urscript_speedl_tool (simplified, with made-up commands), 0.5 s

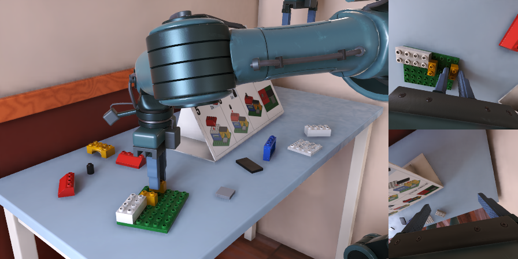R 320 168 1215, 0 100 -1, 77 1 64, 110. L -74 381 679, 0 100 0, 28 0 96, 22. Base. Camera 414, 0 37 93, 100 0 0

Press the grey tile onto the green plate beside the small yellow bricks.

right: speedl(in_tool([0.000, 0.000, 0.000, 0.00, 0.00, 0.00]), a=5)
right: rq_move(0)
left: speedl(in_tool([-0.094, 0.024, -0.063, 0.00, 0.01, 0.10]), a=5)
left: rq_move(150)
set_base([0.000, 0.000, 0.000])
